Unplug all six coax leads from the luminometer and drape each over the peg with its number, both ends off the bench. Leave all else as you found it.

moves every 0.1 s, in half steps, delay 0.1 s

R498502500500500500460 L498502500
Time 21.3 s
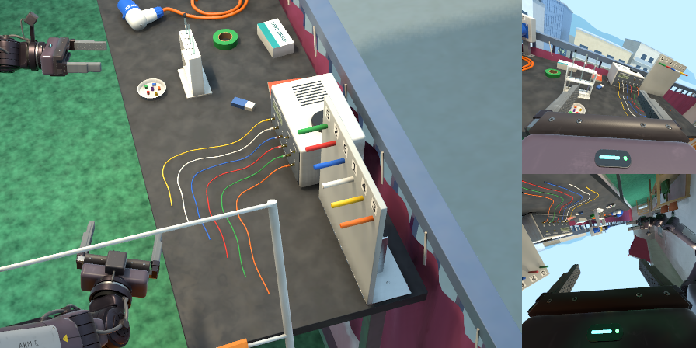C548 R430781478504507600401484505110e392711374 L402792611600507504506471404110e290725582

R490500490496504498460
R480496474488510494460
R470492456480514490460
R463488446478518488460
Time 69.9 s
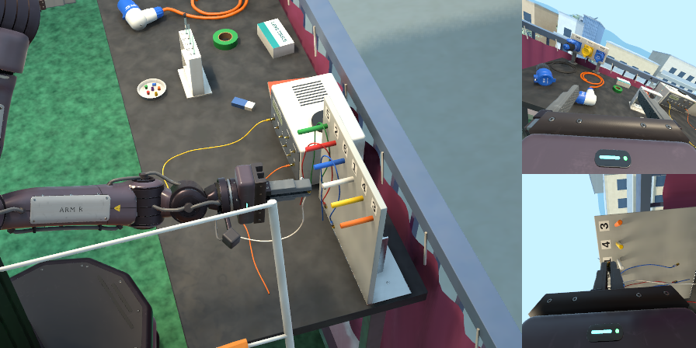C548 R514766488598505517495600499005e380735452 L374792674594507532533471410110e275725615

hold
hold
hold
hold
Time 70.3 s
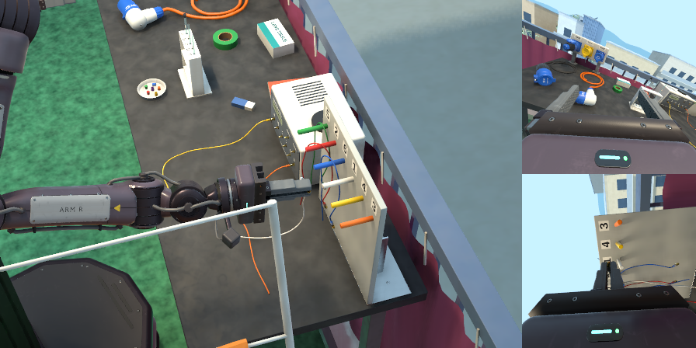C548 R514767489598505517495600499005e380735452 L374792674594507532533471410110e275725615

R502500502
R520500504
R540502506
R556504507
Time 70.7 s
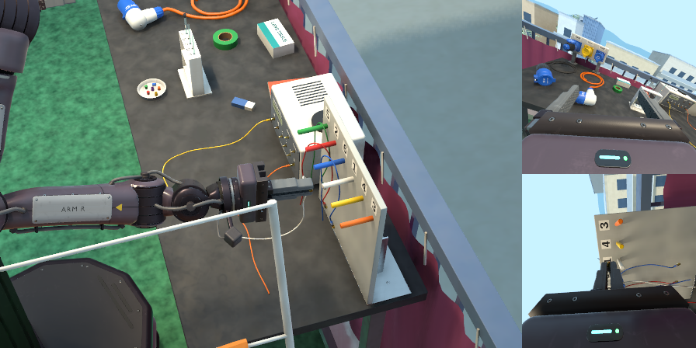C548 R517766489598505517495600499005e384736453 L373792674594507532533471410110e275725615

R566504509
R562506509
R550514505
R528536504e532512516
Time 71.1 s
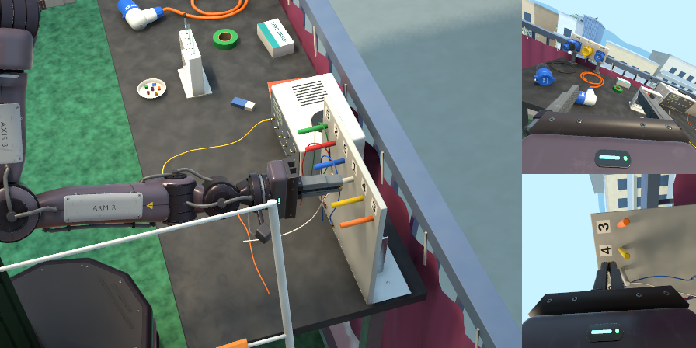C548 R531767492598505517495600499005e395741457 L374792675594507532533471410110e275725615

R506560500e520514520
R498570496502502500500e512516526
R498568494504506500500
R504546484512512500500
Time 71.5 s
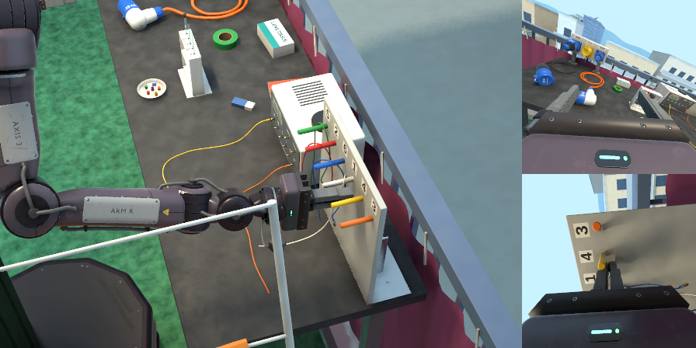C548 R533780491599505516495600500005e399745464 L374792674594507532533471410110e275725615

R508526474522520500500
R510516466528524500500
R508516464530524500500
R510518460530524500500
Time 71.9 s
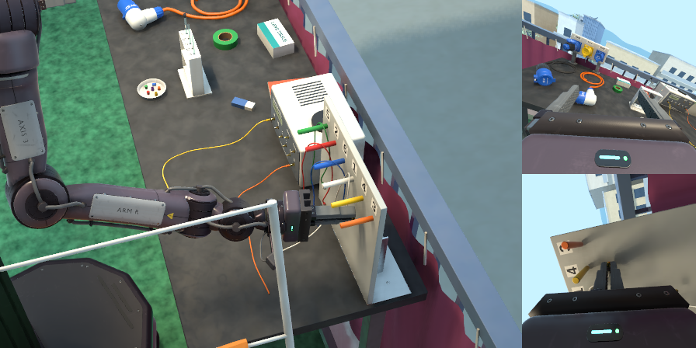C548 R535786486600503502497598518005e399749473 L374792675594507532533471410110e275725615

R512522456530524498500
R512528458530522498500
R510536464530520498500
R502550486528516498500
